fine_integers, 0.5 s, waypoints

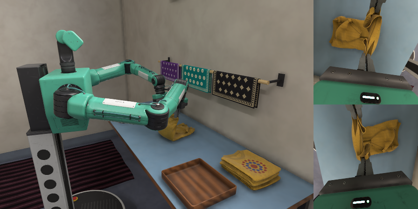R 649 -39 165, -5 22 -97, 92 38 3, 2. L 597 85 161, 11 -18 -98, -92 -38 -3, 3. Base. Camera 278 -1190 637, 20 93 -31, 98 -22 -3
64881,-3883,16451,-16436,-24657,-2300,247,59737,8501,16065,25195,-16934,2903,331,0,0,0

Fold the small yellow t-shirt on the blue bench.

71467,-979,13989,-16335,-25103,-3060,0,66045,11366,13556,25715,-17078,3468,6,0,0,2
